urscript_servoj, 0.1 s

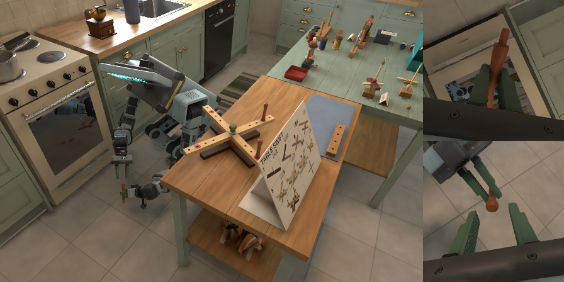R joints 73 2 -50 100 19 -67 -27, 581 121 411, 45 58 -68, 89 -25 38, 42. L joints 56 5 10 89 64 -80 64, 620 174 344, 39 -80 -45, 81 7 58, 13. Torso joints 7. Base. Camera 988 1223 1661, -54 -52 -67, -71 70 3
servoj([1.2814, 0.0266, -0.8777, 1.7378, 0.3353, -1.1623, -0.4676]) # right
rq_move(158) # right
servoj([0.9848, 0.0855, 0.1745, 1.5534, 1.1205, -1.3950, 1.1217]) # left
rq_move(225) # left
set_torso([0.007])
set_base([0.000, 0.000, 0.0000])

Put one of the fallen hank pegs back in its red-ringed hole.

servoj([1.2817, 0.0249, -0.8784, 1.7345, 0.3343, -1.1604, -0.4677]) # right
servoj([0.9869, 0.0867, 0.1742, 1.5505, 1.1216, -1.3958, 1.1202]) # left
rq_move(232) # left
set_base([0.000, 0.000, -0.0001])
